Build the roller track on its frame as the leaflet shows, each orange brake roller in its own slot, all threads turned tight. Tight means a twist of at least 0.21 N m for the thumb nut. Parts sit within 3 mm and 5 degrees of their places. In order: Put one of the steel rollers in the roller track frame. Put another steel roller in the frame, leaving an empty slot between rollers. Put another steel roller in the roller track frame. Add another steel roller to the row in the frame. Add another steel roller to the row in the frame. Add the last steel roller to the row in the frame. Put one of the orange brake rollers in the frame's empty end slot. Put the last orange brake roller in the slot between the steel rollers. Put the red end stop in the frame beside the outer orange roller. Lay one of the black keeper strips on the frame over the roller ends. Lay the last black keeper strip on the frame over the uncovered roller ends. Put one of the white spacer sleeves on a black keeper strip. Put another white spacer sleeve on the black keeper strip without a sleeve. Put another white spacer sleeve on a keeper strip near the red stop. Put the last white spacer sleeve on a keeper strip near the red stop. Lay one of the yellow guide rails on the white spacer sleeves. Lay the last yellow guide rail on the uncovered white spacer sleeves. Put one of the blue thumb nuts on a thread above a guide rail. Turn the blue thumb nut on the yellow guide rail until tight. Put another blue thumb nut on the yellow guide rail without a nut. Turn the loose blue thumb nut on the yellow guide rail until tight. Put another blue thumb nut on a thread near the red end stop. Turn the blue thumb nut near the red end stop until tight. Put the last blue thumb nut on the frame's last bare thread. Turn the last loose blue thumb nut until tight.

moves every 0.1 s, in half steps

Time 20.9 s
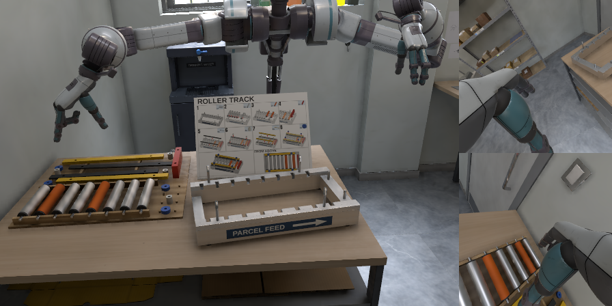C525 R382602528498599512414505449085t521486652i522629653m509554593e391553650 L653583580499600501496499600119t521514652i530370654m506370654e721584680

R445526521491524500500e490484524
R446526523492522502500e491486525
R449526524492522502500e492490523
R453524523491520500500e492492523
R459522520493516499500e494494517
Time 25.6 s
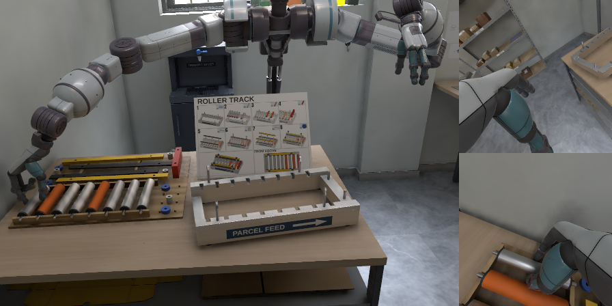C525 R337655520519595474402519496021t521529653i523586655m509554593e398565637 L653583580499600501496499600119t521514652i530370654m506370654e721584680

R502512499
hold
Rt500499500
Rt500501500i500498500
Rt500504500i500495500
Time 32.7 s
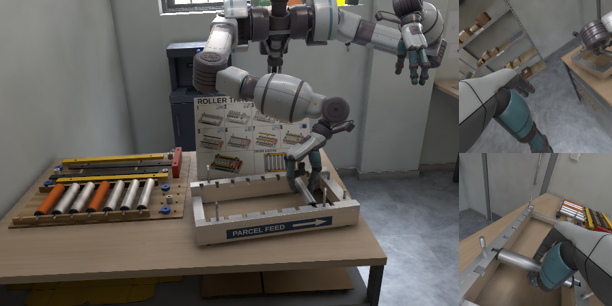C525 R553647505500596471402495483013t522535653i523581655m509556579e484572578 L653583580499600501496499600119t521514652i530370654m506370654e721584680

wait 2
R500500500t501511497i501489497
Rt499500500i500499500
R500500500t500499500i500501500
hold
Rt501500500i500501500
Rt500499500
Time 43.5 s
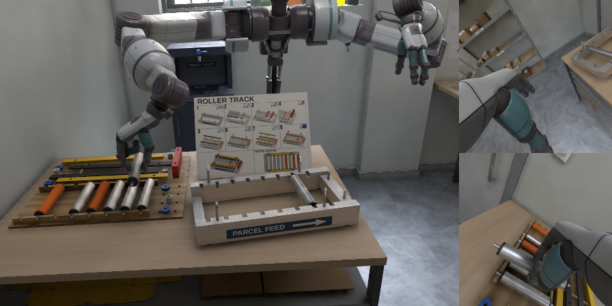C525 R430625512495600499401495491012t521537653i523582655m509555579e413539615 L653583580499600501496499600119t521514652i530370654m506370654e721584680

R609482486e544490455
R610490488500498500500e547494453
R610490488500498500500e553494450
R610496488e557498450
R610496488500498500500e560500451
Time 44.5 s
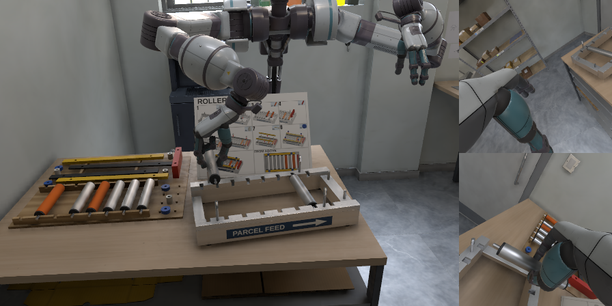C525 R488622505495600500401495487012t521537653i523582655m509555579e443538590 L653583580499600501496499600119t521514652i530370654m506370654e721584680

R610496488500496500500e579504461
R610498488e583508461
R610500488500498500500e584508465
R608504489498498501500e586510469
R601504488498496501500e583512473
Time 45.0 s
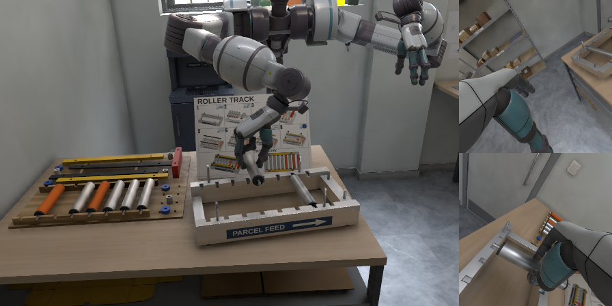C525 R517622502494600499401494485012t521537653i523582655m509555579e466540580 L653583580499600501496499600119t521514652i530370654m506370654e721584680

R574528493e565522480
R544554496e543532488
R516562496e524534494
R502562499e512534498
R498556501e506530499
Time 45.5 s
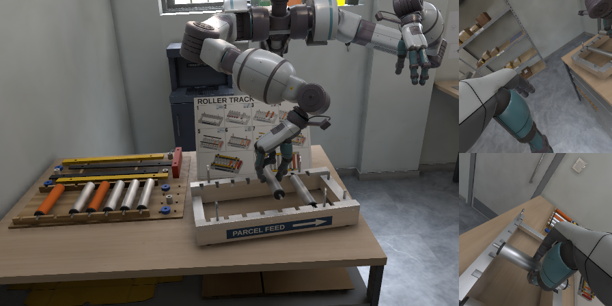C525 R528635500494600499402494484012t521537653i523582655m509555579e477548577 L653583580499600501496499600119t521514652i530370654m506370654e721584680

R500542500e506524499
R501526502e502514499
hold
hold
hold
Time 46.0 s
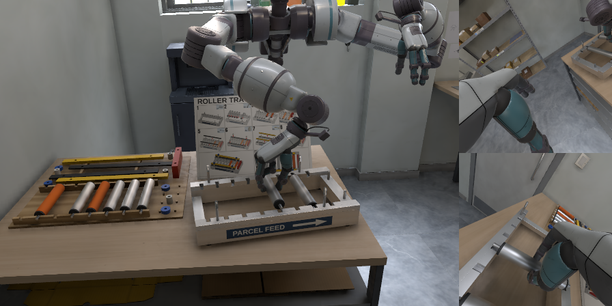C525 R528641501494600499402494483012t521537653i523582655m509555579e478551576 L653583580499600501496499600119t521514652i530370654m506370654e721584680

R498508501497502499500
R499516503497504499500
R499520503
R500516500
R500516500
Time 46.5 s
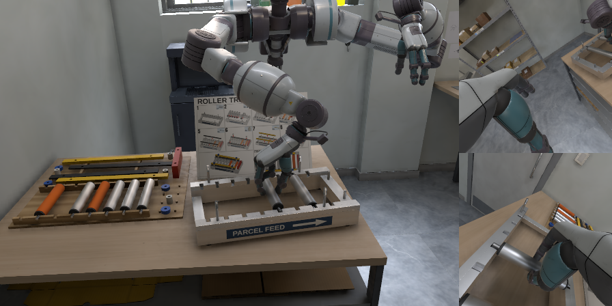C525 R528645501495600498401495485012t521537653i523582655m509555579e478553577 L653583580499600501496499600119t521514652i530370654m506370654e721584680

R500514500
R500508500
R500502500
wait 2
R500500500t502511497i502490497
Rt499500500i500499500
Rt500499500i500501500
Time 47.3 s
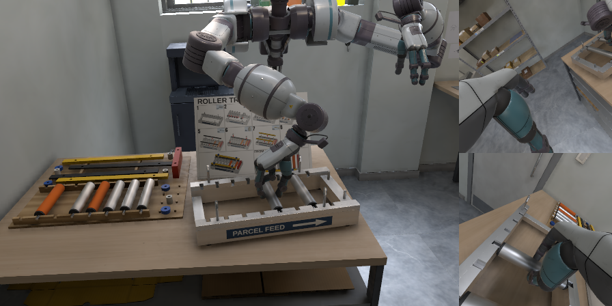C525 R528647501495600498401494485014t521535653i523583655m509555579e478555577 L653583580499600501496499600119t521514652i530370654m506370654e721584680

hold
Rt500500499i500501500
Rt500499500
Rt500495500i499504500m500500501
Rt500494500i499505499m500499507
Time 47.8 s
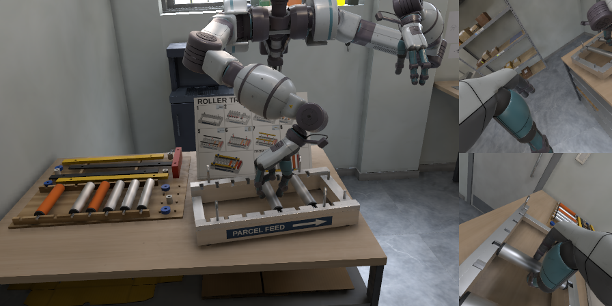C525 R528647501495600498401495485019t521531653i522586655m509555579e478555577 L653583580499600501496499600119t521514652i530370654m506370654e721584680

Rt500496500i499503500
Ri500499500m500500507
R500490500i500499500m500500507
R500474500i500499500m500500503
R500450500m500500503e493468499
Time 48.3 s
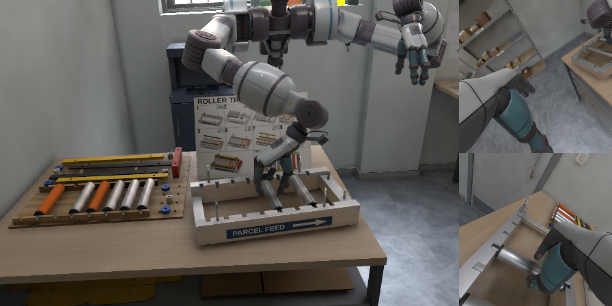C525 R528644501495600498401495485022t521529653i522588655m509554589e478554577 L653583580499600501496499600119t521514652i530370654m506370654e721584680

R501426502m500500503e489454501
R489410501e478448505
R468410504m500500502e460448511
R439434509501502497500t500501500i500498500e438462516
R412466510502502495500t501505499i501495499m500500499e418476525
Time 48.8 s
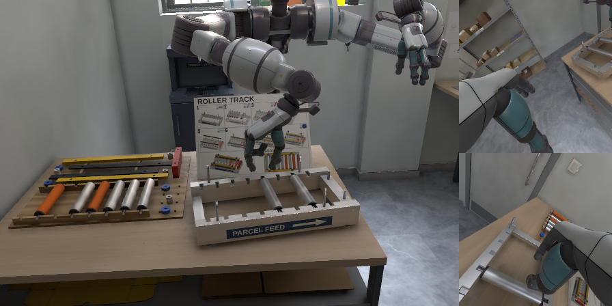C525 R520624502496600497401495486021t521529653i522587655m509554592e469541579 L654583580499600500496499600119t521514652i530370654m506370654e721584680

R394490510502502495500t500501500i500499500m500500501e408488532
R388498512502502495500e408492537
R391500514502502495500e412494539
R391500514503502496500e416496542
R391500514503504496500e419498544
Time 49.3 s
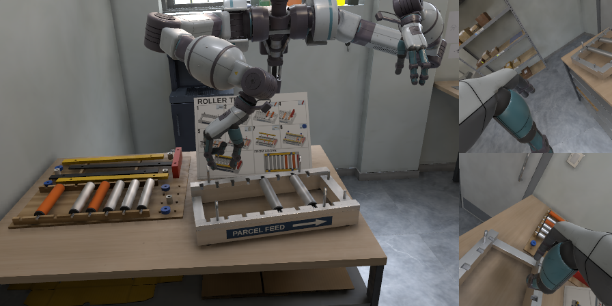C525 R491623506500600499401500487020t521530653i522586655m509554593e445539589 L653583580499600500496499600119t521514652i530370654m506370654e721584680

R391500514502504495500e423498547
R390500512502502495500e425498550
R390500512500502496500e429498550
R391504514500502496500e432502551
R391504514500502496500e436502554
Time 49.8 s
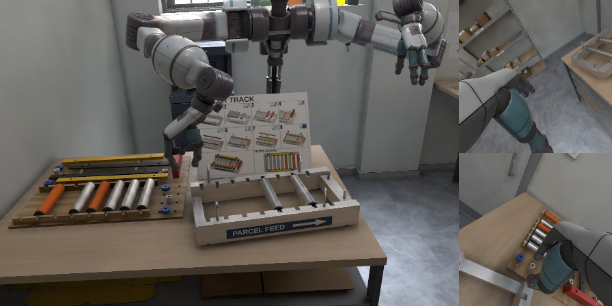C525 R462624509505600500401505490020t521530653i522586655m509554593e425539602 L653583580499600500496499600119t521514652i530370654m506370654e721584680

R391506514502502495500e442504552
R391510514502502495500e447504552
R391518514500502496500e450510550
R393518513500502496500e455510547
R394520515500502496500e459512545
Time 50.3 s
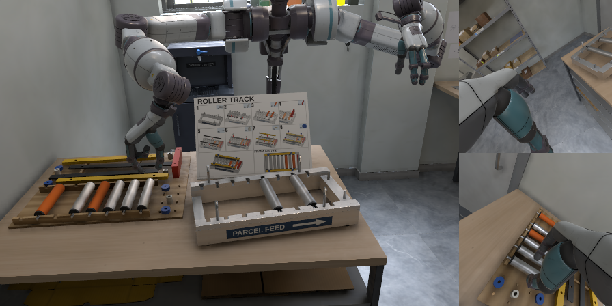C525 R434627513510600501401510491020t521530653i522586655m509554593e412541616 L653583580499600500496500600119t521514652i530370654m506370654e721584680

R393522513500502496500e464510543
R394526515500502496500
R395524512
R394526515501502497500
R393524513500504496500e477512533
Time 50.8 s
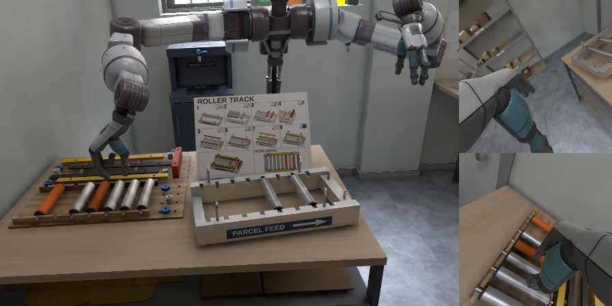C525 R406634517514599502401514494020t521530653i522586655m509554593e403545626 L653583580499600500496500600119t521514652i530370654m506370654e721584680

R395524512498504496500e481508528
R396524514498502496500e484510525
R399526515498502496500e487512521
R402532513500502496500e492518514
R425538509e497518504
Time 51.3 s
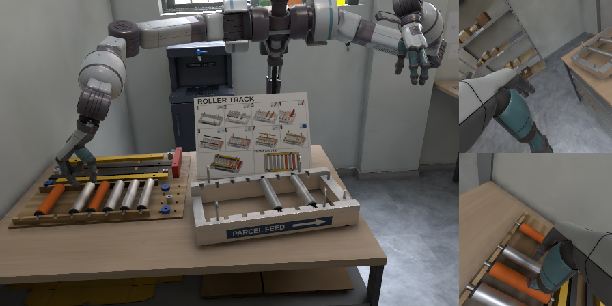C525 R379642521519598502402519496020t521530653i522586655m509554593e400548631 L653583580499600501496499600119t521514652i530370654m506370654e721584680

R461540503e503514496
R491532500
R502518499
hold
hold
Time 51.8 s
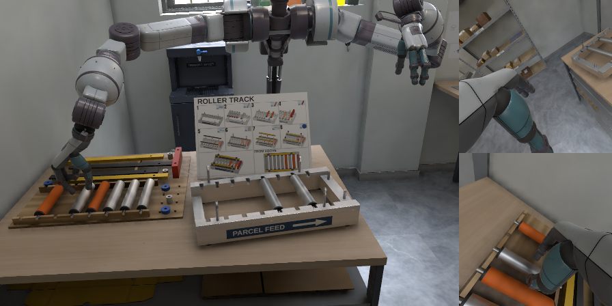C525 R376647521518598501402518495020t521530653i522586655m509554593e400550631 L654583580499600501496499600119t521514652i530370654m506370654e721584680

hold
R499514503
R499526503
R498532501498502501500
R499528498
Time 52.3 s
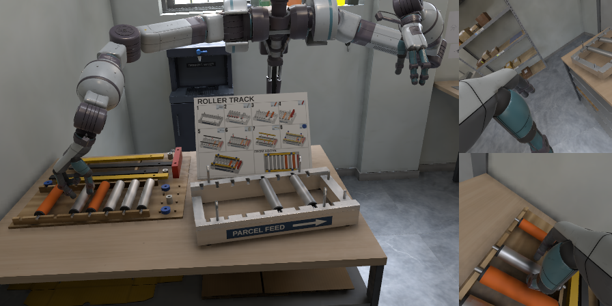C525 R376652521518598500402518496020t521530653i522586655m509554593e401552630 L653583580499600501496499600119t521514652i530370654m506370654e721584680

R500524500
R501520502
hold
R502504499
Rt500500501i500498500
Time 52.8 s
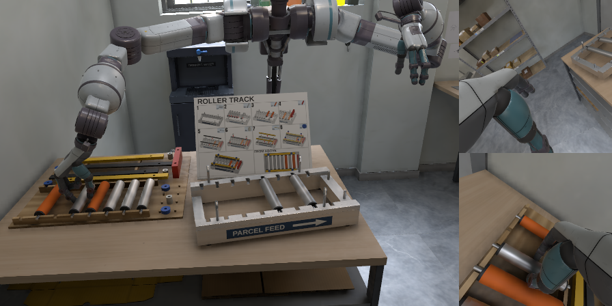C525 R376656521518598500402518496018t521532653i522586655m509554593e401554629 L653583580499600501496499600119t521514652i530370654m506370654e721584680

Rt500503501i501495500
Rt500503500i501495500
Rt500498500i501495500
R500500500t500504499i500496499m500500499
Rt501513497i501488497m500500497
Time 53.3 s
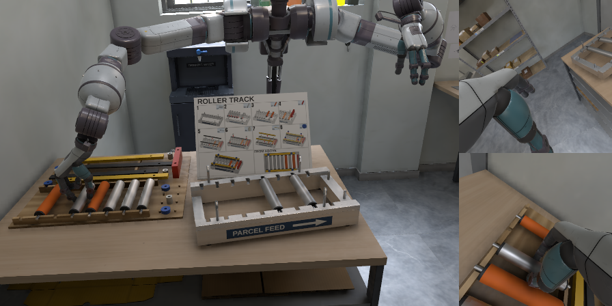C525 R376656521518598500402518496014t521534653i523582655m509554593e401554629 L653583580499600501496499600119t521514652i530370654m506370654e721584680

Rt502521494i503481494m500499496
Rt502522493i503479493m500500496
R500496500t502522494i503478493m500500496
R500482500m500500496
R502462499m500500496
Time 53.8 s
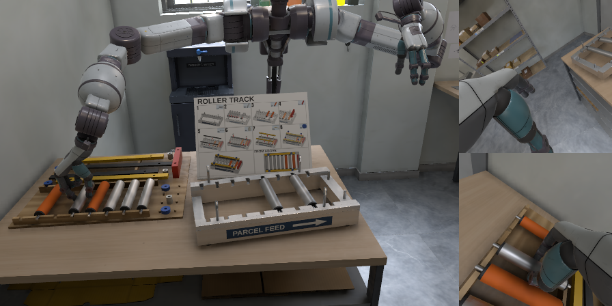C525 R376653521518598500402518496011t521536653i523581655m509554586e401553630 L653583580499600501496499600119t521514652i530370654m506370654e721584680

R509436500m500500496e491472512
R524420498502498499500e492466514
R557430491m500500496e497472504
R588450486501498497500e504482491
R602466483502496499500e510482485
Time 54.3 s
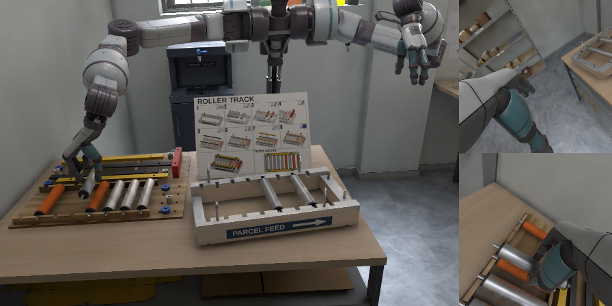C525 R390637519518598500402518495011t521536653i523581655m509554580e400547632 L653583580499600501496499600119t521514652i530370654m506370654e721584680

R604466482m500501498e513482479
R605466483502498499500e518482474
R604470486503498496500
R604464482501496497500
R603468484
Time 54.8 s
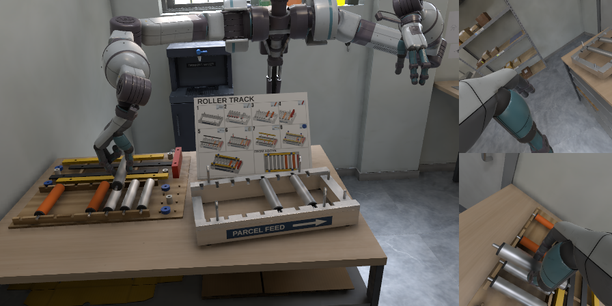C525 R417629514519598501402519492012t521536653i523581655m509555579e404543625 L653583580499600501496499600119t521514652i530370654m506370654e721584680

R605468483502496499500e526484465
R605472483e530482463
R605478483501498497500e534486458
R607482482501498497500e538490456
R607488482502496499500e543492454
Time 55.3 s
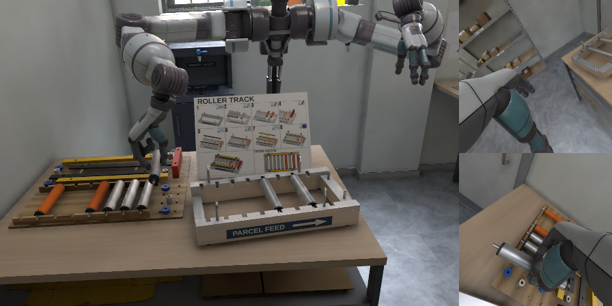C525 R445623510520598502402520490012t521536653i523581655m509555579e412540615 L653583580499600501496499600119t521514652i530370654m506370654e721584680

R607492482e546496452
R607494482e547496453
R608500484501496497500e551498451
R608500484e554498452
R607496482e560500451
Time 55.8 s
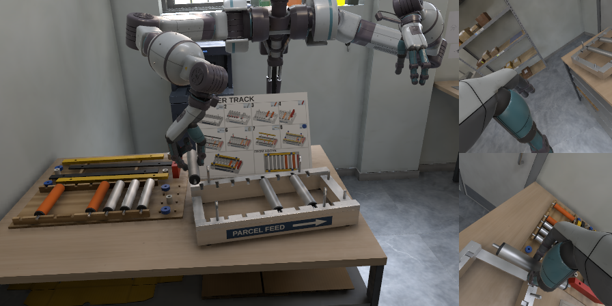C525 R473622505520598502403520488012t521536653i523581655m509555579e425539602 L653583580499600501496499600119t521514652i530370654m506370654e721584680

R608500484500498500500e563502452
R608498481499496498500e563498456
R607498482e567502456
R607498482500496500500e572506456
R604504486e574508457
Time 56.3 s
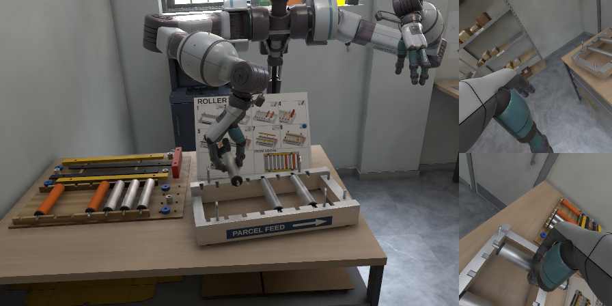C525 R502622501520598503403521485012t521536653i523581655m509555579e443539590 L653583580499600501496499600119t521514652i530370654m506370654e721584680

R598512487500498500500e571508463
R571528488499498498500e554516473
R540550494e534526483
R513566499e518534490
R501558497e509530495
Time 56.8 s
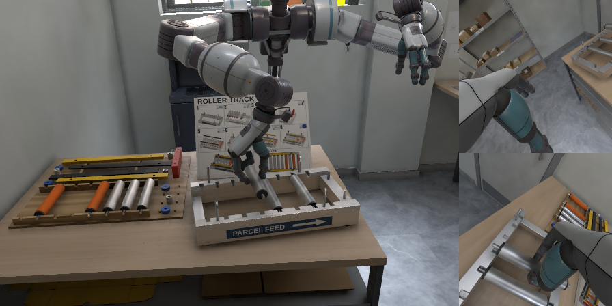C525 R515633499521598503404521484012t521536653i523581655m509555579e456545583 L653583580499600501496499600119t521514652i530370654m506370654e721584680

R497556499e505528497
R498544501
R501524502
hold
hold
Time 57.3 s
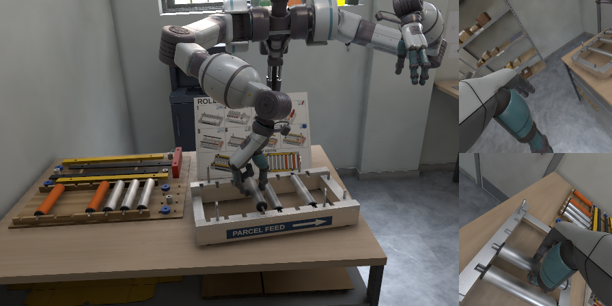C525 R515642499521598503404521484012t521536653i523581655m509555579e457550583 L653583580499600501496499600119t521514652i530370654m506370654e721584680

hold
R499508503500502500500
R499516503497504499500t504521494m500501500
R501520502
R500516500
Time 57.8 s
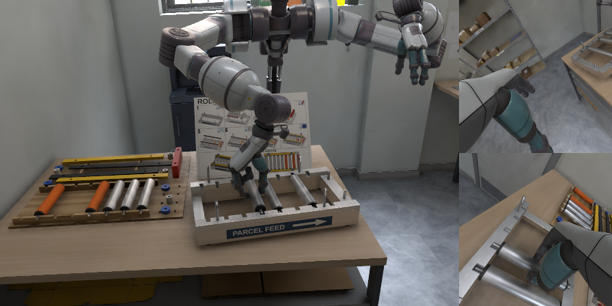C525 R515645499521598502403521485012t522536653i523581655m509556579e456551583 L653583580499600501496499600119t521514652i530370654m506370654e721584680

R500516500
R500514500
R500508500
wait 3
R500500500t501511497i501489497
Rt500499500i500499500
Ri500501500
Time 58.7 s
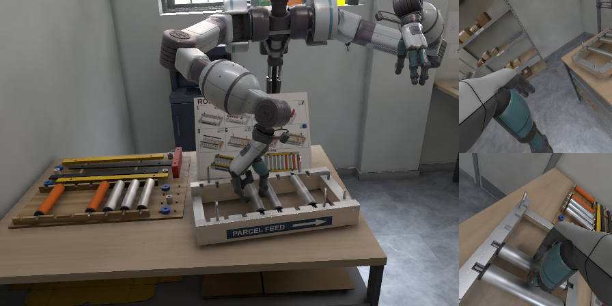C525 R515647499521598502403521485015t521534653i523582655m509556579e457553583 L653583580499600501496499600119t521514652i530370654m506370654e721584680

hold
Rt501500500i500501500
Rt500499500
Rt500496500i499504500
Rt500495500
Rt500495500
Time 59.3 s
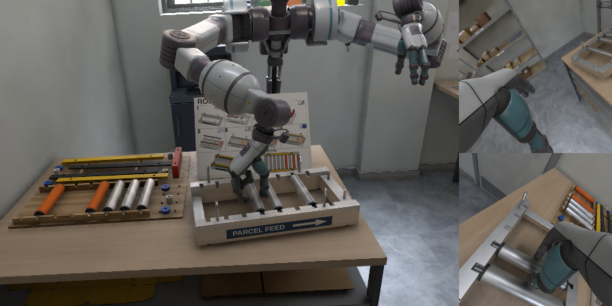C525 R515647499521598502403521485020t521531653i522587655m509556579e457553583 L653583580499600501496499600119t521514652i530370654m506370654e721584680

Ri500500499
R501492502t500496500i500499500
R503474501
R502450499e497470499
R500426500t500499500m500499503e494456501
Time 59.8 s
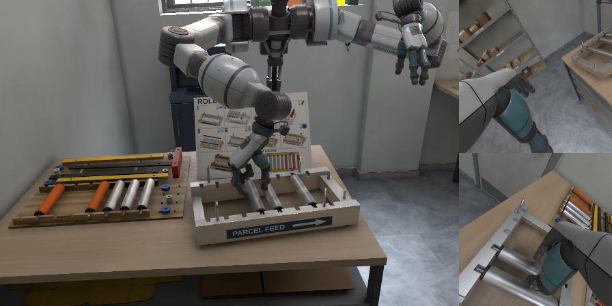C525 R515640499521598501403521485023t521527653i522586655m509556579e456550583 L653583580499600501496499600119t521514652i530370654m506370654e721584680

R490412503t500501501m500499508e483452507
R473410506501500502500i500501500m500498509e471454514
R444432510502502504500t500503500i500497500m500500511e457462521
R417464516500502504500e443476529
R400490521501502506500t500508498i501491498m500501502e433488537
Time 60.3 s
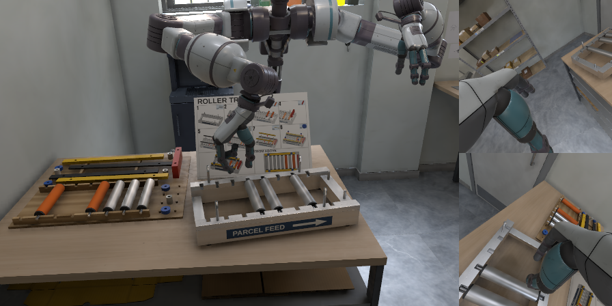C525 R502623502519598501403518486019t521530653i523584655m509554593e447540588 L654583580499600500496499600119t521514652i530370654m506370654e721584680

R395500521501502506500t500501500i500499500m499500501e434494538
R394500519499504507500t500504499i500496499m500500499e437494539
R397498520499504507500t500498501i500503501m500500501e440496540
R398500522499502507500t500499500e441496542
R398500522501502506500t500499501e445498542
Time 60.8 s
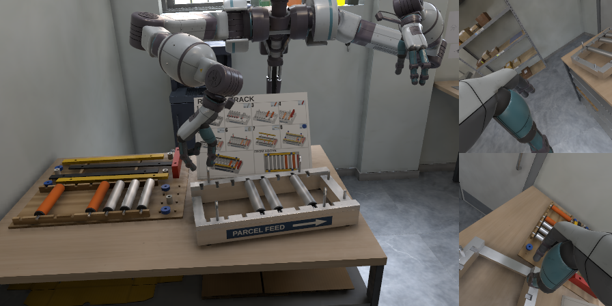C525 R474623507513599500401513489016t521532653i523583655m509554593e430538599 L653583580499600501496499600119t521514652i530370654m506370654e721584680

R395502521501504506500e448498542
R395506521499504507500e451498543
R395512521499502507500e454504541
R397516520499502507500e457506542
R400524521500504509500e460510540
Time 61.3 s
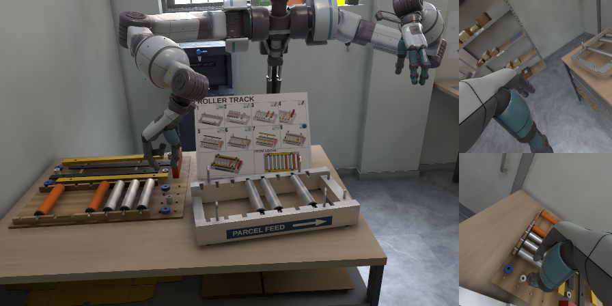C525 R446626513507600500401507491016t521532653i523583655m509555593e416538611 L653583580499600500496500600119t521514652i530370654m506370654e721584680

R400530521499504507500e462512539
R401532520499502507500e466512537
R401530520499502507500e469512535
R401534520499504507500e473514533
R401536520499504507500e475516530
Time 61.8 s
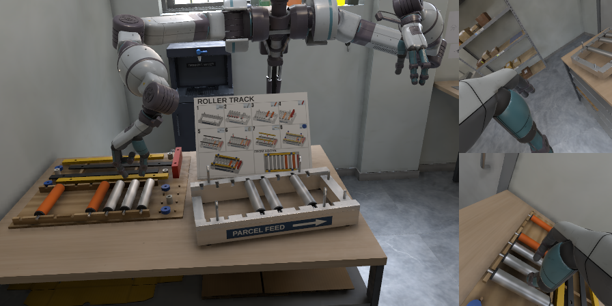C525 R419635518501600500400501494016t521532653i523583655m509555593e408542620 L653583580499600500496500600119t521514652i530370654m506370654e721584680

R408536519499502507500e477514529
R412542519499502507500e481518524
R433544514498502505500e488518516
R464542506
R490534503499500503500
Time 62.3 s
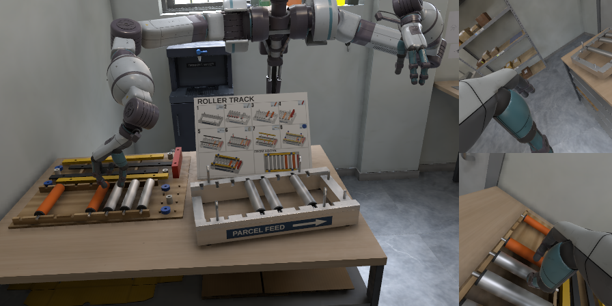C525 R402646522497600500400497496016t521532653i523583655m509555593e404546625 L653583580499600501496499600119t521514652i530370654m506370654e721584680

R502516499
hold
hold
hold
R498516501
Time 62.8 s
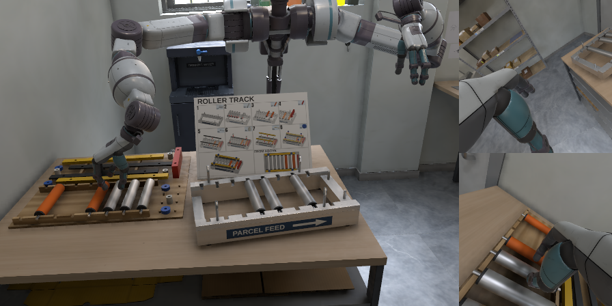C525 R403647522496600500400496496016t521532653i523583655m509555593e404547625 L653583580499600501496499600119t521514652i530370654m506370654e721584680

R500530500
R500534500
R501528497
R500526500
R498522501
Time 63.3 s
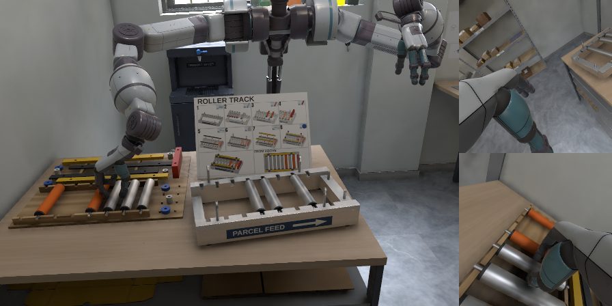C525 R403655522496600500400496496015t522534653i523583655m509555593e405551623 L653583580499600501496499600119t521514652i530370654m506370654e721584680

R500512500
Rt500498500
Ri499501500
R500506500t500503499i500496499
Rt501511498i502488497m500500497
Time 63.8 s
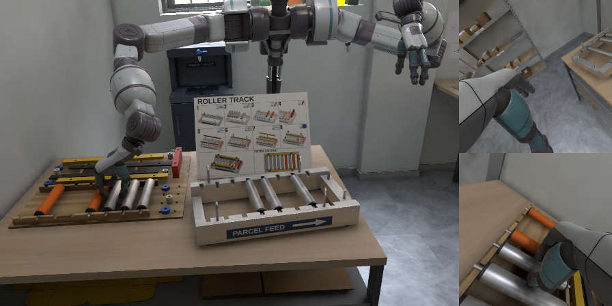C525 R403656522496600500400496496013t521535653i523583655m509555593e406551623 L653583580499600501496499600119t521514652i530370654m506370654e721584680

Rt502519495i503480494m500499496
Rt502522494i503478494
R500502500m500500496
R500488500m500500496e498488501
R503470501m500500496e496482505
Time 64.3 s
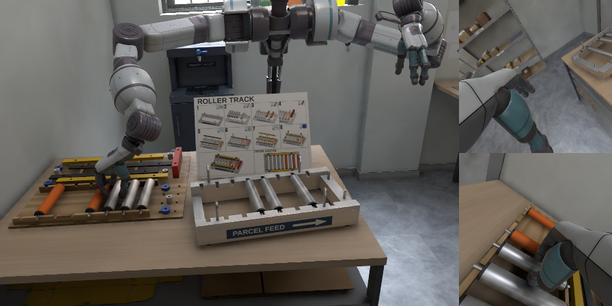C525 R403654522496600500400496496012t521536653i523581655m509554586e406551623 L653583580499600501496499600119t521514652i530370654m506370654e721584680

R506438499m500500496e491474512
R514418497499500498500e490468515
R541420491500498496500m500500496e500470500
R571430484502496495500e509476488
R590442478502496495500m500501497e520478473
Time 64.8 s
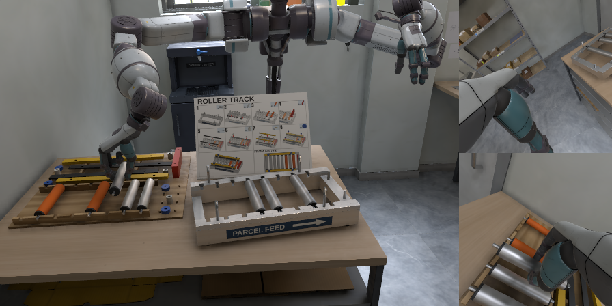C525 R413635519499600499400499494012t521536653i523581655m509554581e405543624 L653583580499600500496499600119t521514652i530370654m506370654e721584680

R596450475502496492500e524482469
R595450473502496492500e527482467
R596452475502496492500e531480465
R599464477502496492500e535484460
R603470475501498493500e539488458
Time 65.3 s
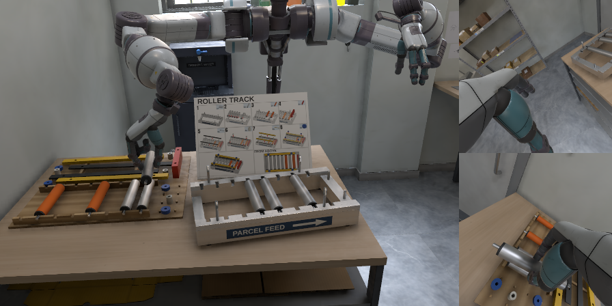C525 R439624513506600500401506491012t521536653i523581655m509555580e412539615 L653583580499600501496499600119t521514652i530370654m506370654e721584680

R604480473501498493500e542494456
R604488473502496492500e547492453
R605496474502496492500e548496455
R605498474501496493500e552500453
R605498474501496493500e555504454
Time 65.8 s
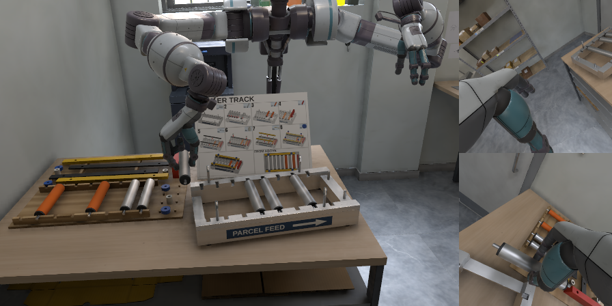C525 R467622506512599501401512488012t521536653i523581655m509555579e425538603 L653583580499600501496499600119t521514652i530370654m506370654e721584680

R605498474500496491500e556504456
R605498474500496491500e560502456
R605500474501496493500e563506456
R602502474501496493500e564508458
R595512477501496493500e563512461
